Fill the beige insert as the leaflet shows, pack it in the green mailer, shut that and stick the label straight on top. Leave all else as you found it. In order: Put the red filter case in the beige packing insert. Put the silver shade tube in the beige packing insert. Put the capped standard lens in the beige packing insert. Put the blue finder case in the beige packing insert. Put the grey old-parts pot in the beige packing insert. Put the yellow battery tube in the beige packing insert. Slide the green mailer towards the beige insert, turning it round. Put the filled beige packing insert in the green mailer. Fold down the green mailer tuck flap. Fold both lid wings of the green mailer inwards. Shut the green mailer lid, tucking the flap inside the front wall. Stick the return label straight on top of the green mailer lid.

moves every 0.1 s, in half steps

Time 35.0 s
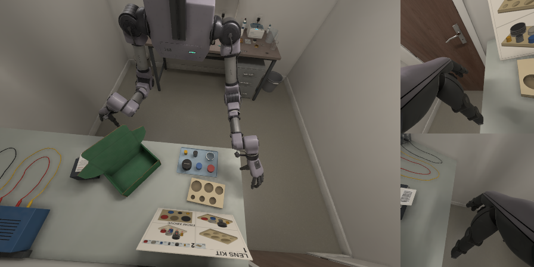C558 R381686377494599487410500543096t515488623i526605624m505606625r484606622l460602603e424667447 L585704304495599485455511588096t515512623i526395624m505394625r484394622l460398603e563660413

hold
R497498514
R492496535498500501500
R487490563495500504500
R486482587493500505500
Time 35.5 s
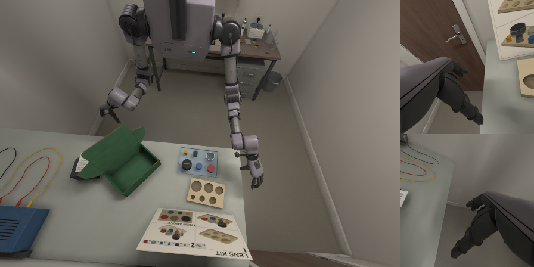C558 R379685386492598484410499543096t515488623i526605624m505606625r484606622l460602603e422666455 L585704304495599485455511588096t515512623i526395624m505394625r484394622l460398603e563660413

R488472599493500505500
R492462599493498503500
R499462584493496503500
R502468563496496501500
R503478535498498501500
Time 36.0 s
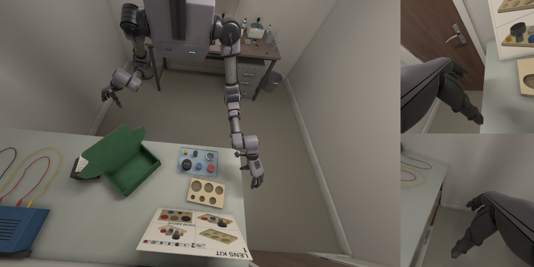C558 R379676408490597478408500540096t515488623i526605624m505606625r484606622l460602603e414657483 L585704304495599485455511588096t515512623i526395624m505394625r484394622l460398603e563660413

R500490513
hold
hold
hold
B501504501
B503510502
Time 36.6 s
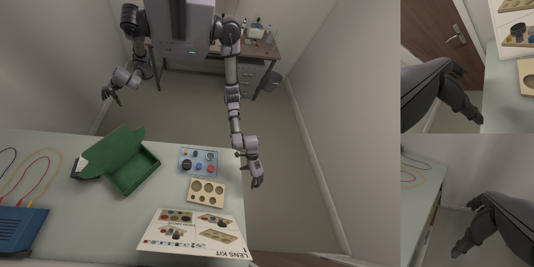C558 R379675408490597478408499540096t515488623i526605624m505606625r484606622l460602603e413656485 L585704304495599485454511588096t515512623i526395624m505394625r484394622l460398603e564660413

B504518503
B506525504
B507532505
B509538506
B511545506
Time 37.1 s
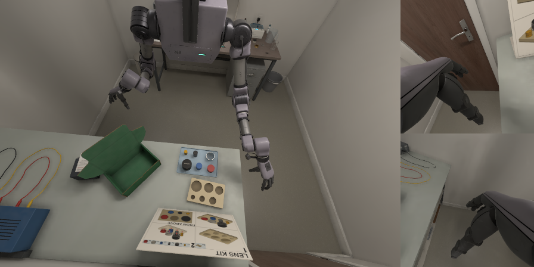C558 R394675402490597478408499539096t515488623i526605624m505606625r484606622l460602603e427656480 L602704301495599484453511588096t515512623i526395624m505394625r484394622l460398603e578660411

B512550507
B513555509
B514559510
B514562510
B515565510
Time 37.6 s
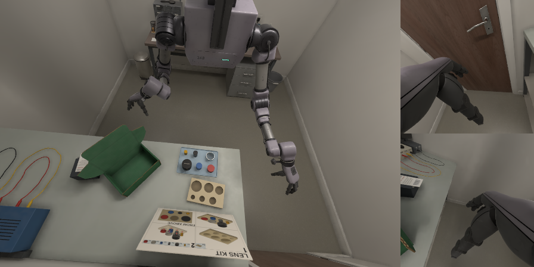C558 R425675390491597478407499536096t515488623i526605624m505606625r484606622l460602603e455656469 L636704296495599484450511586096t515512623i526395624m505394625r484394622l460398603e609660405

B516568510
B517571511
B516571511
B516571511
B516571511
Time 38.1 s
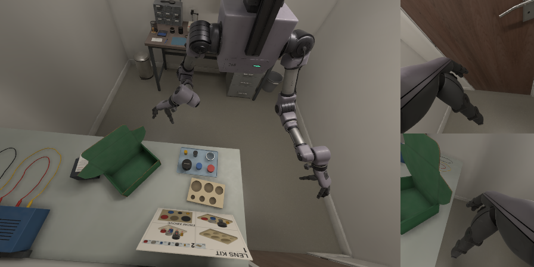C558 R464675378492597477405499532096t515488623i526605624m505606625r484606622l460602603e492656457 L679704292496599484447511584096t515512623i526395624m505394625r484394622l460398603e648660399

B516570511
B516569511
B516566511
B515563510
B514559509
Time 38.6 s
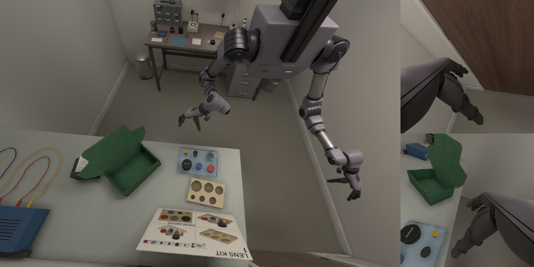C558 R503675366493597477404500528096t515488623i526605624m505606625r484606622l460602603e527656447 L722704289497599484444511582096t515512623i526395624m505394625r484394622l460398603e686660395

B512554508
B512550508
B511545507
B509539506
B507532505
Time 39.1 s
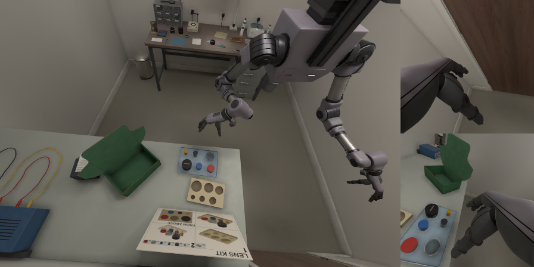C558 R531675359493597477403500525096t515488623i526605624m505606625r484606622l460602603e553656441 L751704288497599484441512580096t515512623i526395624m505394625r484394622l460398603e712660394

B506525504
B505519503
B503512502
R498500501
hold
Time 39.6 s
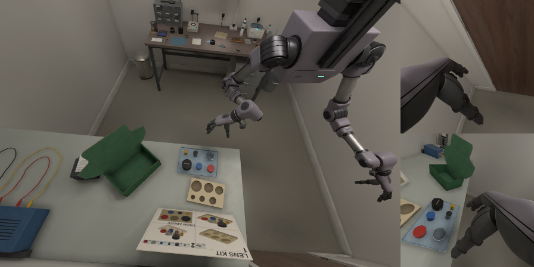C558 R541675357494597477403499525096t515488623i526605624m505606625r484606622l460602603e561656439 L762704288497599484441511580096t515512623i526395624m505394625r484394622l460398603e722660393

hold
hold
hold
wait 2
Rr500499500
Rr502480500l502492504
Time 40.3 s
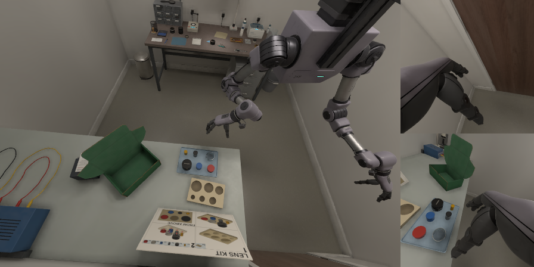C558 R540675357494597477403499525096t515488623i526605624m505606625r484605622l460602603e561656439 L761704288497599484441511580096t515512623i526395624m505394625r484394622l460398603e721660393

Rr504448487l508464505
Rr505437457l512440485
Rr503457447l510446458
Rr501484461l505472454
Rr500499483l501494473
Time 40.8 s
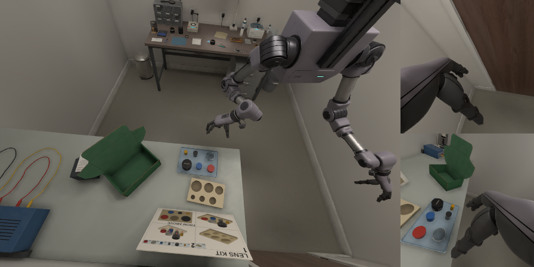C558 R540675357494597477403499525096t515488623i526605624m505606625r489539570l473536566e561656439 L761704288497599484441511580096t515512623i526395624m505394625r484394622l460398603e721660393

Rr500500495l500501490
R499502498t500501501i500499501m500498500r500501497l500501496
R498516484t500505501i500495501m500495500
R498534467t500508501i499492501m500492500
R498556443t500510501i499491500m500490500
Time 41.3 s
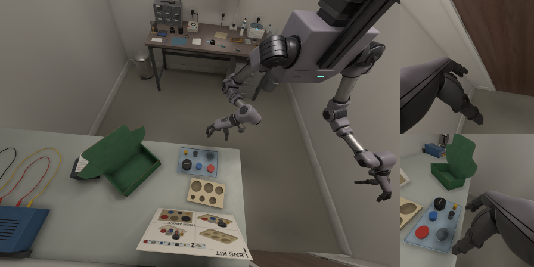C558 R540680353494597477403499525089t515494624i525596627m505600625r489540566l473537560e562658436 L761704288497599484441511580096t515512623i526395624m505394625r484394622l460398603e721660393

R499572428t500511501i500494499m500489500
R499578419t500511500m500489500
R503576422t500511500i500496499m500489500
R504562437499498498500t500504500i499494500m500495500
R504546454t500504500i500497500m500496500
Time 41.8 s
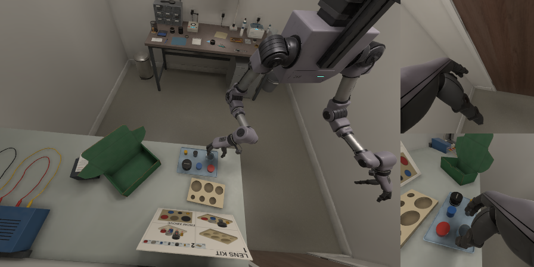C558 R540698334495597477403500524064t515508625i524588626m505586625r489540566l473537560e568664421 L761704288498599484441512580096t515512623i526395624m505394625r484394622l460398603e721660393

R500522478i500497500
Ri500497500
R500500500
Rt500503500i500500499m500498500l500500499
Rt500508500i500499500m500496500r500500498l500500498
Rt499500500i500501500m500499500r500499500l500500499
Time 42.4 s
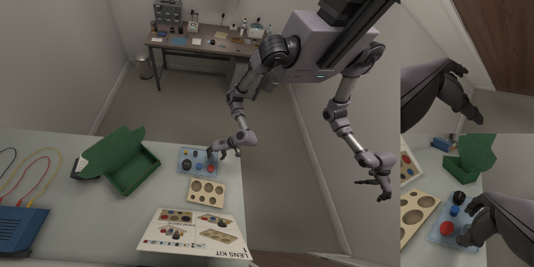C558 R540700332495597477403500524057t515512625i524585625m505582625r489540566l473538559e569665418 L761704288497599484441511580096t515512623i526395624m505394625r484394622l460398603e721660393

Rt500498500i500499500m500501500r500500501
Ri500499500r500500501l500500501
R499502498t500498500
R495516487506502500500m500501500
R490534474512502498500
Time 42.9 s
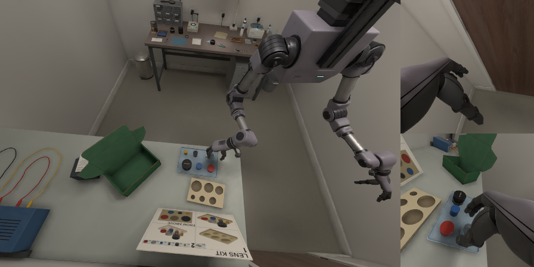C558 R539702331495598478403500524058t515510625i524584626m505583625r489540566l473538559e569665417 L761704289497599484441511580096t515512623i526395624m505394625r484394622l460398603e721660393

R485552459518504496500
R483566455521506494500
R487566464516504496500
R494560479
R498550494
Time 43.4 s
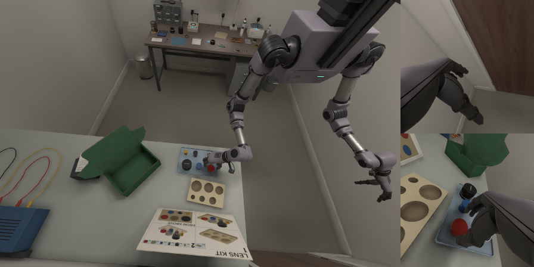C558 R536717323498600492404500527059t515510625i524584626m505584625r489540566l473538559e569666401 L761704288497599484441512580096t515512623i526395624m505394625r484394622l460398603e721660393

R499536498
R499518498
hold
hold
hold
Rt500503500i500497500m500496500
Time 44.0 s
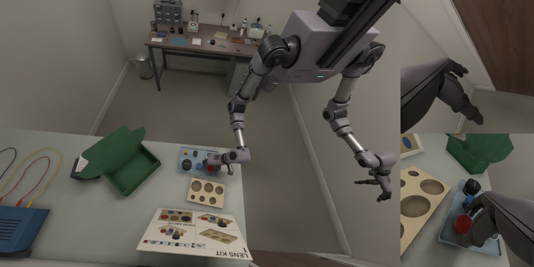C558 R536722322498600491404500527059t515510625i524584626m505584625r489540566l473538559e570666401 L761704288497599484441511580096t515512623i526395624m505394625r484394622l460398603e721660393

R500500500t500505500i500495500m500495500
Rm500495500
Rt500504500i500495500m500495500
Rt500504500i500495500m500495500
Rt500504500i500495500m500495500
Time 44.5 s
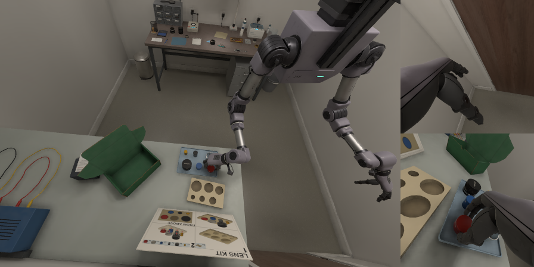C558 R536722322498600491404500527045t515517625i523576626m505576625r489540566l473538559e570666401 L761704288497599484441511580096t515512623i526395624m505394625r484394622l460398603e721660393

Rt500504500i499495500m500495500
Rt500499500i499494500m500499500
Rt500503499i500498499m500499499
Rt501510498i500497499m500497499r500500498l500500498
Rt501517497i500496499m500494498r500500497
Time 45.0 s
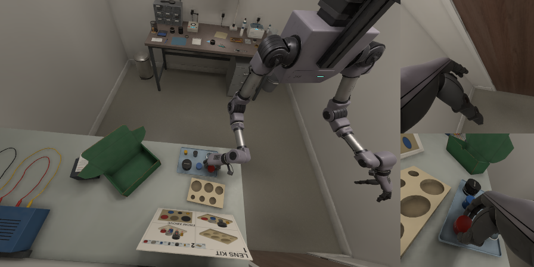C558 R536722322498600491404500527042t515518624i523574625m505574625r489540565l473538559e570666401 L761704288497599484441511580096t515512623i526395624m505394625r484394622l460398603e721660393

Ri500494499m500493498r500500497l500500497
R501486497i499492499m500492498r500500497
R504464492500498500500r500500497l500500498
R510452470500494500500r500500497l500500498
R522460438500488500500r500500497l500500498
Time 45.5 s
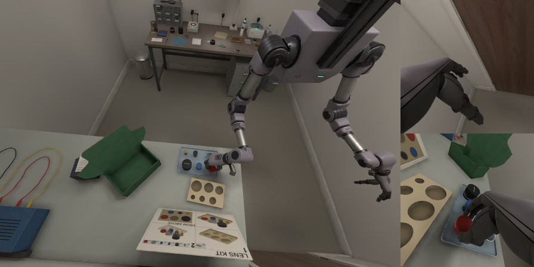C558 R537715318498600491403500524040t515518624i523574625m505574625r489540560l473538555e570666399 L761704289497599484441511580096t515512623i526395624m505394625r484394622l460398603e721660393

R533474411500482500500
R537484400500480500500r500501497l500501498
R535492406500482500500
R532498409500482500500
R525510431498486501500r500501499l500501498
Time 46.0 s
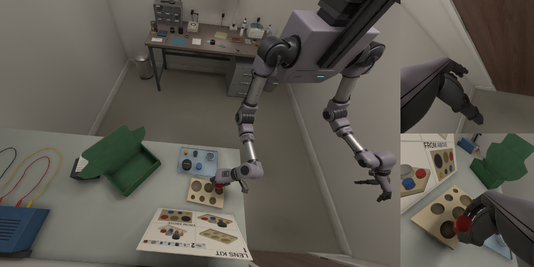C558 R546712293499600491400500508040t515518624i523574625m505574625r488541557l473538553e579663379 L761704288498599484441512580096t515512623i526395624m505394625r484394622l460398603e721660393

R516526458498492501500
R507530485
R500516496r500501499l500501499
hold
R500500500
hold
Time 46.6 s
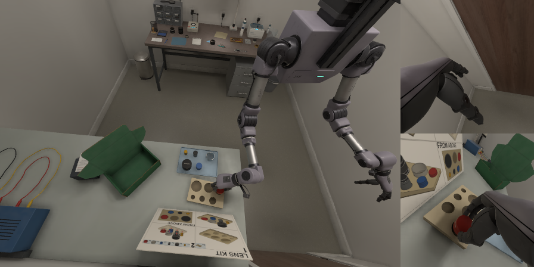C558 R547717289499600491400500506040t515518624i523574625m505574625r488543556l472540551e581662374 L761704288497599484441511580096t515512623i526395624m505394625r484394622l460398603e721660393

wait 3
R500502500
R500506500
R500510500
R498512501
R498512501
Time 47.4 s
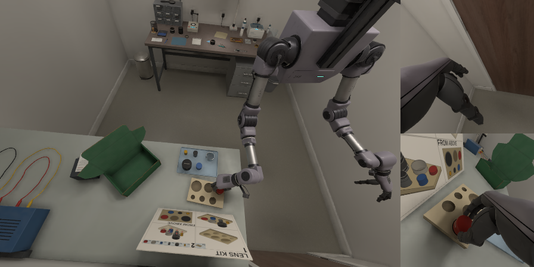C558 R547719289499600491400500506040t515518624i523574625m505574625r488543556l472540551e581662374 L761704288497599484441511580096t515512623i526395624m505394625r484394622l460398603e721660393

R500512500
R500512500
R500510500
R500510500
R499510498
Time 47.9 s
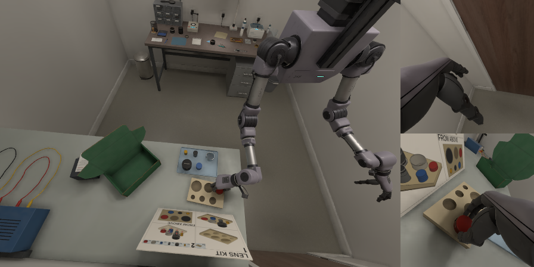C558 R547722290499600491400500506040t515518624i523574625m505574625r488543556l472540551e581661373 L761704288497599484441511580096t515512623i526395624m505394625r484394622l460398603e721660393

hold
hold
hold
R501498502t501509499i500495499m500495499
Rt500502500i500499500m500499500
R500498500t500499500i500501500m500501500
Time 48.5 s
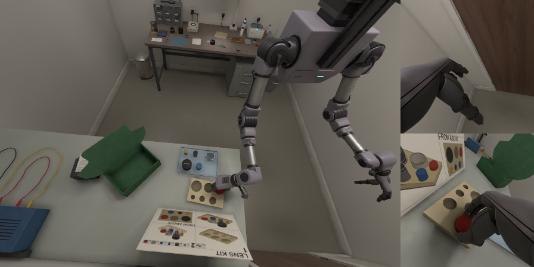C558 R547722290499600491400500506041t515518624i523574625m505574625r488543556l472540551e582661373 L761704288497599484441511580096t515512623i526395624m505394625r484394622l460398603e721660393

hold
Ri500501500m500501500
Rt500499500i500501500m500501500
Rt500496500i500504500m500504500
R500496500t500492500i501508500m500508500r500499504l500499503
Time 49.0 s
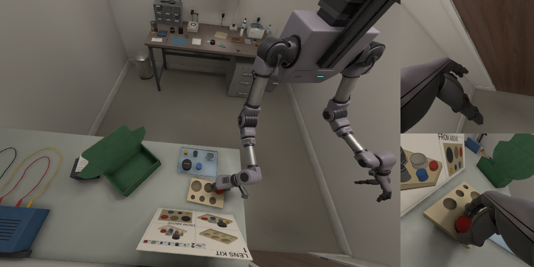C558 R547722289499600491400500506046t515515624i523576626m505576625r488543556l472540551e581661373 L761704288497599484441511580096t515512623i526395624m505394625r484394622l460398603e721660393

R501476502t500491500i501510500m500510500r500498506l501498505
R501458508t500493500i501509500m500509500r500497507l501498506
R497452533498504501500r500499505l500499505
R496460563496510501500r500500504l500500504
R494478588496512500500r500500503
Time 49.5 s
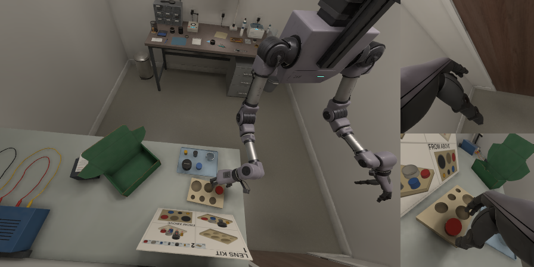C558 R547713296498599489400499509067t515506624i524588626m505588625r489540564l473538558e580664381 L761704288497599484441511580096t515512623i526395624m505394625r484394622l460398603e721660393

R494494596494514500500
R494502603494516500500
R495504600494514500500
R496502602494514502500
R496502602494514502500
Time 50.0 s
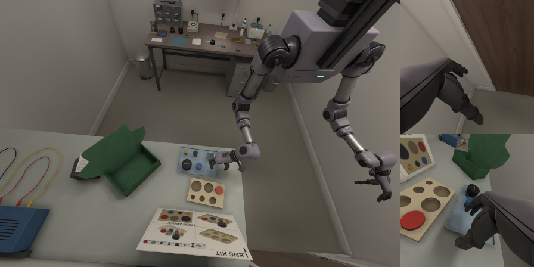C558 R546712323496598483402500522067t515506624i524588626m505588625r489540566l473538559e578667407 L761704288497599484441511580096t515512623i526395624m505394625r484394622l460398603e721660393

R495502594496512500500
R493500590497510499500
R496500574498508501500
R498502552
R499502526500502500500
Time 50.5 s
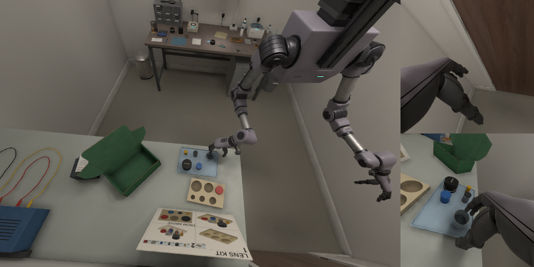C558 R545712342494598480404500529067t515506624i524588626m505588625r489540566l473538559e577664427 L761704289497599484441511580096t515512623i526395624m505394625r484394622l460398603e721660393

R499500509
hold
R500500500500500500500
R500500500
hold
hold
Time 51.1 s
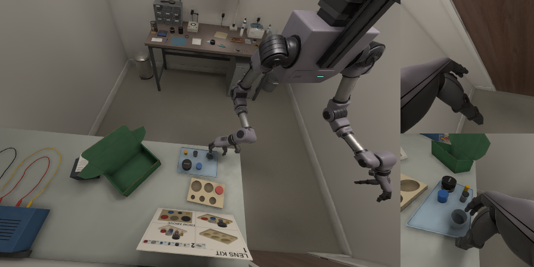C558 R545712345494598480405500530067t515506624i524588626m505588625r489540566l473538559e577663428 L761704288497599484441511580096t515512623i526395624m505394625r484394622l460398603e721660393

R484500504500506500500
R469500509500514500500
R463498510500516500500
R469500509500514500500
R482500504
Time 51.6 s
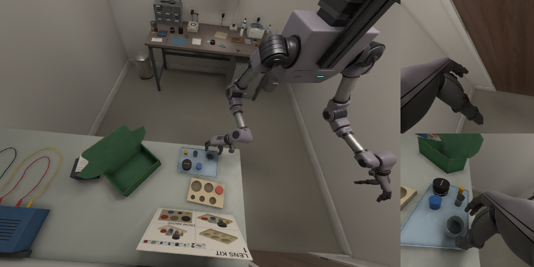C558 R538712347492598481408500540067t515506624i524588626m505588625r489540566l473538559e569662428 L761704288497599484441511580096t515512623i526395624m505394625r484394622l460398603e721660393

hold
hold
hold
hold
R495512491
R491526482
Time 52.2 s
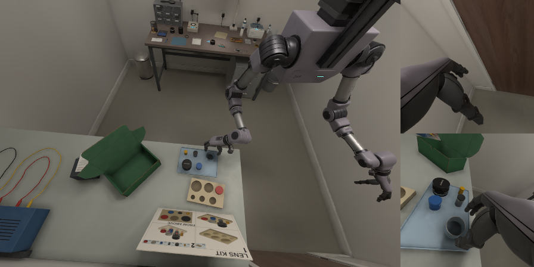C558 R537714346492598481408500540067t515506624i524588626m505588625r489540566l473538559e568662427 L761704289497599484441511580096t515512623i526395624m505394625r484394622l460398603e721660393

R490532480501502502500
R492534484
R496532489
R496526495
R499516498
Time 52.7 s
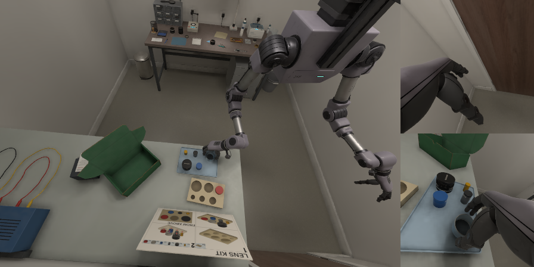C558 R535722342491598481409499541067t515506624i524588626m505588625r489540566l473538559e569664422 L761704288497599484441511580096t515512623i526395624m505394625r484394622l460398603e721660393

hold
R500500500
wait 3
Rt500504500i500497500m500496500
Rt500506500i500496500m500495500
Ri500496500m500495500
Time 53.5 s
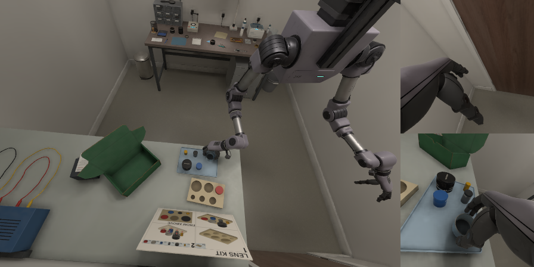C558 R535722342491598481409499541060t515510624i524585626m505584625r489540566l473538559e569664422 L761704288497599484441511580096t515512623i526395624m505394625r484394622l460398603e721660393

Rt500505500i500496500m500495500
Rt500504500i500496500m500495500
Rt500504500i500495500m500495500
Rt500504500i500495500m500495500
Rt500499500i500495500m500500499
Rt500501500i500499500m500499500
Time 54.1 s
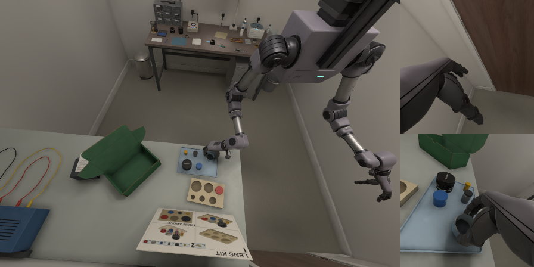C558 R535722342491598481409499541052t515512624i523578626m505579625r489540566l473538559e569664422 L761704288497599484441511580096t515512623i526395624m505394625r484394622l460398603e721660393

Rt501507499i500498499m500497499r500500499
Rt501514499i500496499m500494499r500500497l500500497
Rt501516498i500494499m500493498
R500486500r500500497
R500460500t501515498i499492499m500491498r500500497l500500498
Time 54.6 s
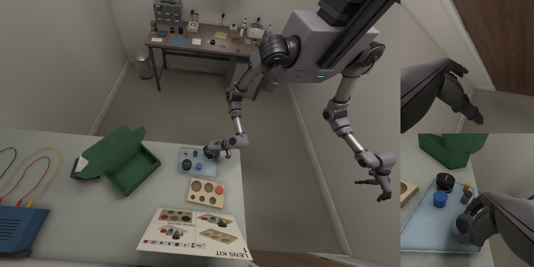C558 R535720342491598481409500541049t515515624i523579625m505579625r489540562l473538556e568664422 L761704288497599484441511580096t515512623i526395624m505394625r484394622l460398603e721660393

R498440484500504500500l500500498
R496434456500510500500r500500497l500500498
R498448426500516500500
R498474403500520500500r500501497l500501498
R495494391500524500500
